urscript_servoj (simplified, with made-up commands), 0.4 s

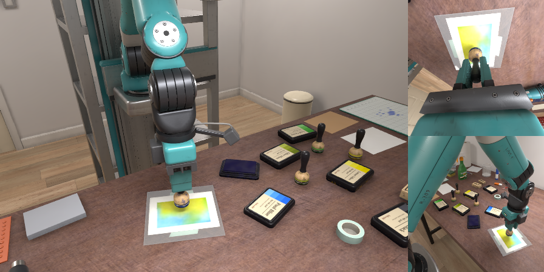R joints 12 33 114 0 33 -85, 642 -186 81, 0 0 -100, 96 -29 0, 18. Torso joints 693. Camera 1063 -362 425, -77 42 -48, 50 87 -3
servoj([0.2060, 0.5700, 1.9886, 0.0018, 0.5837, -1.4874])
rq_move(206)
set_torso([0.693])

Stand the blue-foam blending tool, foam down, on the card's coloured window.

servoj([0.2054, 0.5896, 1.9918, 0.0032, 0.5595, -1.4876])
rq_move(216)
